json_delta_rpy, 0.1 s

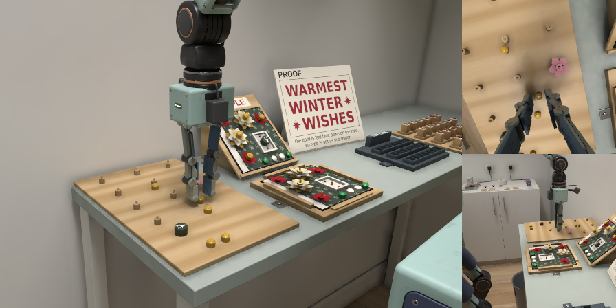R 547 -57 42, 0 0 -100, -7 -100 0, 25. Base. Camera 1 422 363, 66 -67 -34, -70 -71 4

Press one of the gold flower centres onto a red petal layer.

{"arm": {"position": {"x": -0.1, "y": 1.1, "z": -2.0}}}
